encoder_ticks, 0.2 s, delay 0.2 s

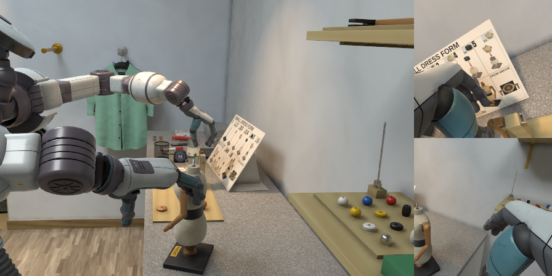R joints -16 98 40 98 140 -44 -22, 679 -447 324, 9 52 -85, 88 35 31, 119, tips 21 -14 152, 30 130 154, 6 130 155. L joints 122 77 -99 110 60 -72 65, 697 493 202, 0 0 -100, -89 -45 0, 38, tips 21 -29 153, 34 -87 155, 9 -87 154. Torso joints 492. Base. Camera 804 -1164 660, -5 97 -25, 100 7 5
1866,3158,2503,3163,3635,1542,1795,119,21,-14,152,30,130,154,6,130,155,3436,2927,920,3304,2725,1223,2787,38,21,-29,153,34,-87,155,9,-87,154,492,0,0,2048

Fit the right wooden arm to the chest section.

1866,3158,2503,3163,3635,1542,1796,119,21,-14,152,30,130,154,6,130,155,3406,2928,914,3306,2701,1248,2805,38,21,-29,153,34,-86,155,9,-87,154,492,0,0,2048
